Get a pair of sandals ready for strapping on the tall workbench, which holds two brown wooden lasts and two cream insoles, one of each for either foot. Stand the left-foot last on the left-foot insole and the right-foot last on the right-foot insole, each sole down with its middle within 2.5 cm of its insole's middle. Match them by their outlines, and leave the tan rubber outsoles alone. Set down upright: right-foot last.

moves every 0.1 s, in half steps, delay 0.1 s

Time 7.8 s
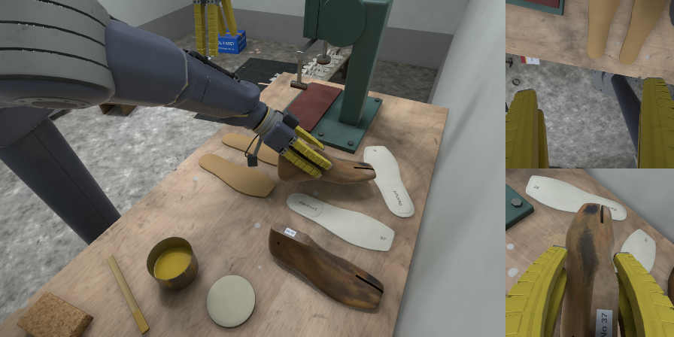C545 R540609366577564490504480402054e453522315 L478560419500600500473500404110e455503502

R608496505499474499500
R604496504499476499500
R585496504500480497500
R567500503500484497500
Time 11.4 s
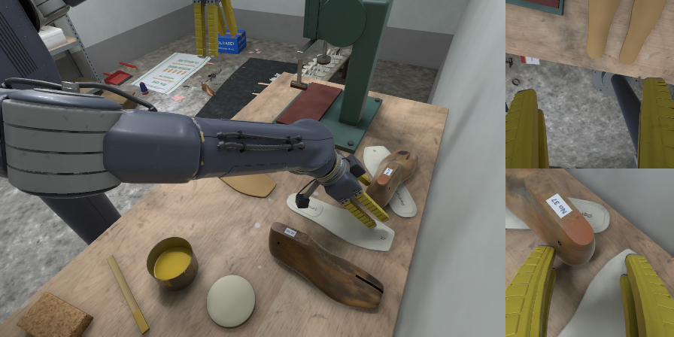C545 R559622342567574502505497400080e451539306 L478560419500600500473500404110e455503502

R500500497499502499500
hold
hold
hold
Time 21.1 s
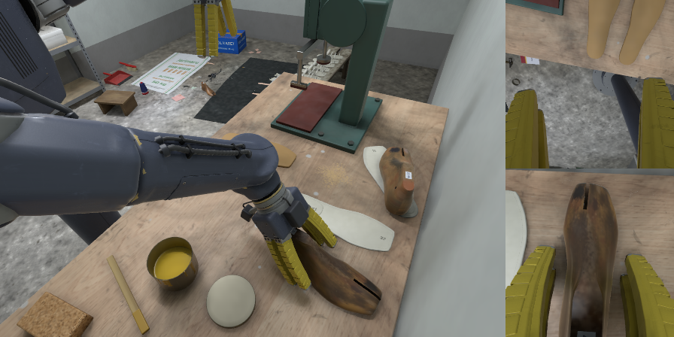C545 R523624310548579462437501422080e444525285 L478560419500600500473500404110e455503502

R500500500500500500460
R500500500500500500460
R500500500500500500460
hold
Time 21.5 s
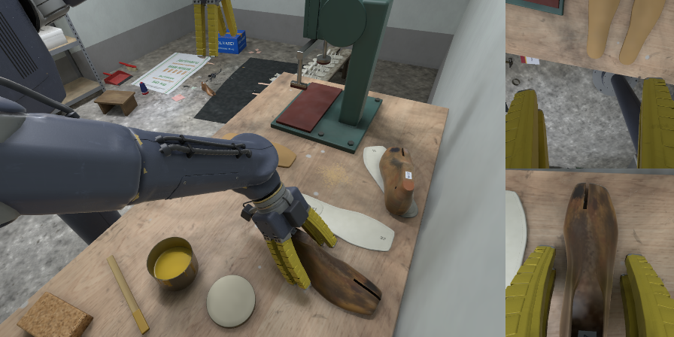C545 R523624310548579462437501422080e444525285 L478560419500600500473500404110e455503502

hold
R500500500500500500460
R500500500500500500460
R500500500500500500490
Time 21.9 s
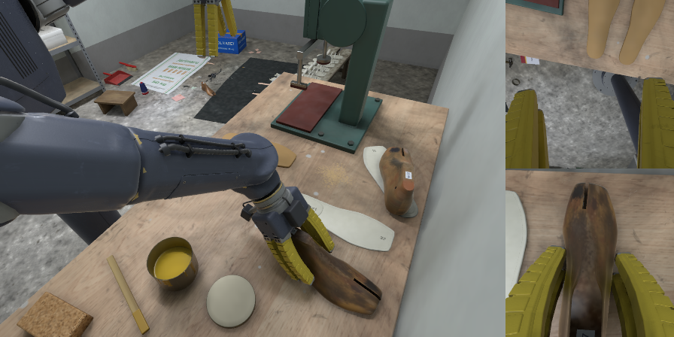C545 R523623310548579461437500422056e444525285 L478560419500600500473500404110e455503502

R501498499500500500490
R501478499500500500490
R500454500500500500490
R501444501
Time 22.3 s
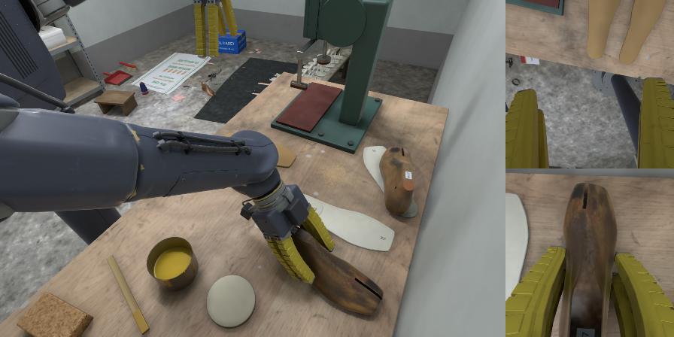C545 R523619310548579462437500422056e444522284 L478560419500600500473500404110e455503502

R501450501
R500470500
R499486501
hold
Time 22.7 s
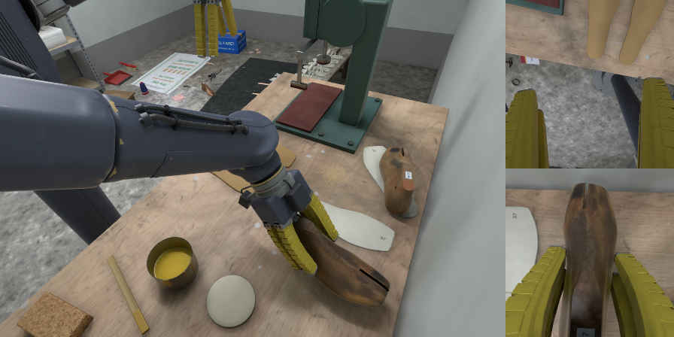C545 R523612310548579461437500422055e443517284 L478560419500600500473500404110e455503502

hold
R500498500
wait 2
R513498528500498500500
R529496558500494500500
R540496584500492500500
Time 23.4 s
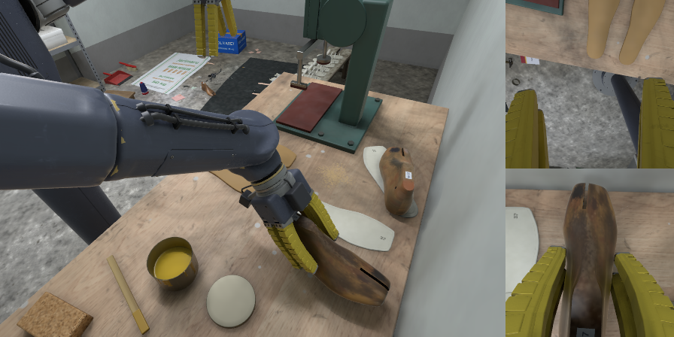C545 R525612313548579462438500422055e445518289 L478560419500600500473500404110e456503502

R547496595500490500500
R550498598500490500500
R546504592501490499500
R529524561
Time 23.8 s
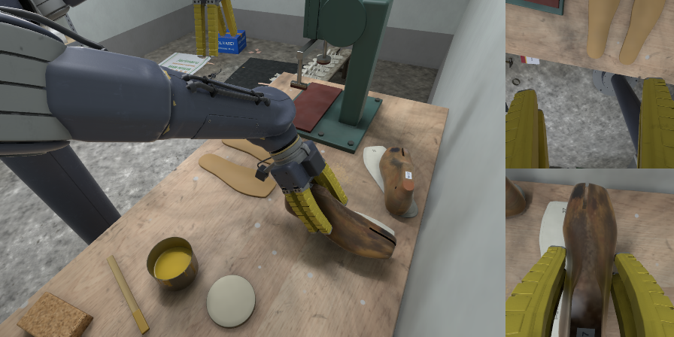C545 R535612334550579465443500418055e451523306 L478560419500600500473500404110e456503502

R511542523
R502544504
R499532499500498500525
R500514500
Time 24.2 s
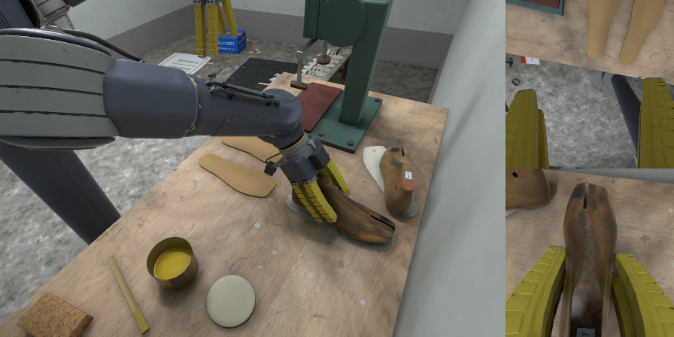C545 R538621339551579467445501417055e453530310 L478560419500600500473500404110e456503502

R500504500
hold
hold
hold
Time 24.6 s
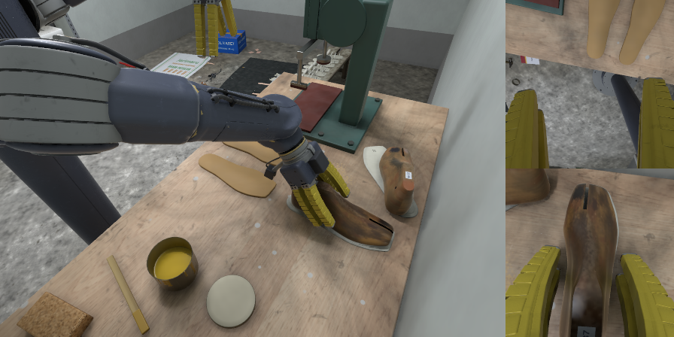C545 R538622339552579467445500416080e453530310 L478560419500600500473500404110e455503502

hold
hold
R490478505
R478450513e495460488
R470426519
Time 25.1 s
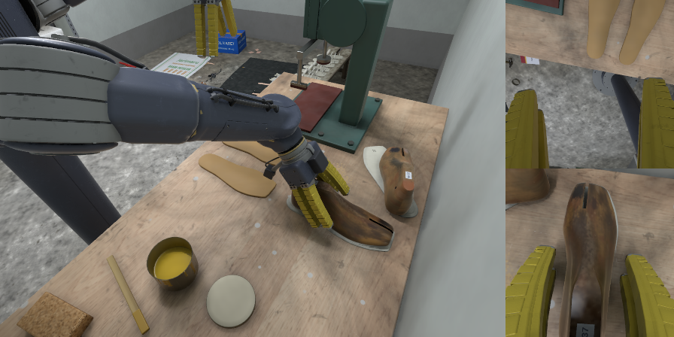C545 R537618340552579467446500416080e452526309 L478560419500600500473500404110e455503502

R463420523500500500531
R455418532
R445428537
R436440542
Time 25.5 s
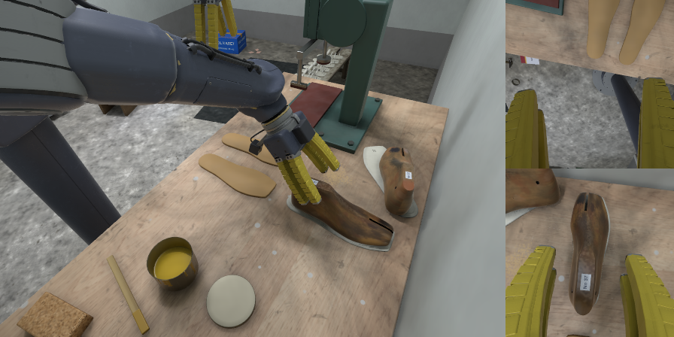C545 R528601346552579467446501416080e450510307 L478560419500600500473500404110e455503502

R432450544
R441464539
R458476529
R478488515
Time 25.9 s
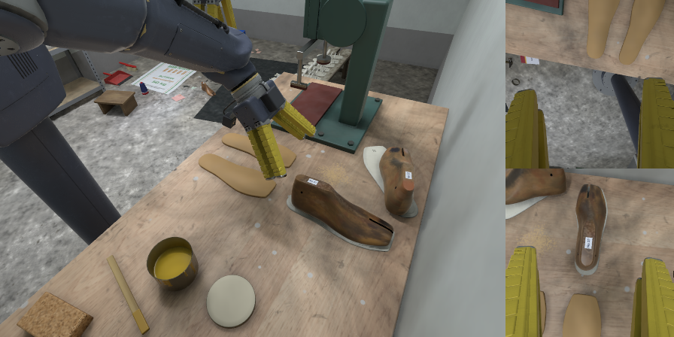C545 R515592354553579467446501416110e448500310 L478560419500600500473500404110e455503502

hold
hold
hold
hold
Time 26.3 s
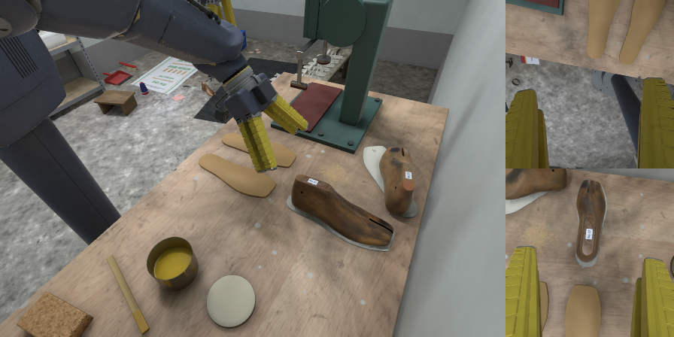C545 R513591355552579467446501416110e448499310 L478560419500600500473500404110e455503502

hold
hold
hold
hold
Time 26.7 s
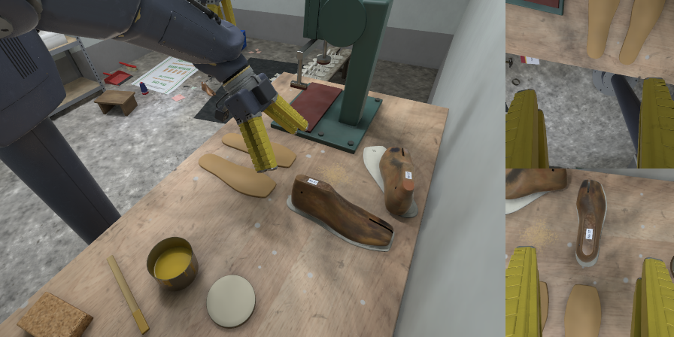C545 R513591356552579467446500416110e448499310 L478560419500600500473500404110e455503502

hold
hold
hold
hold
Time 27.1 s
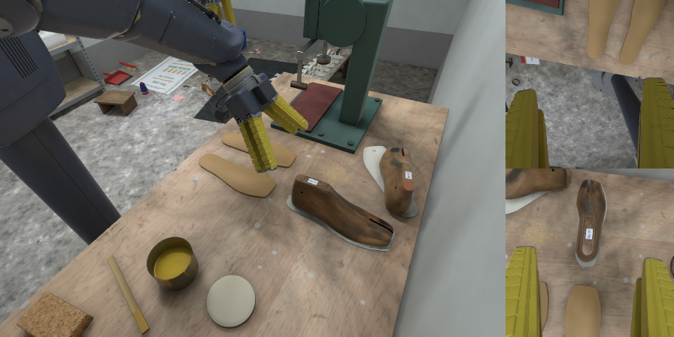C545 R513591356552579467446500416110e448499310 L478560419500600500473500404110e455503502

done
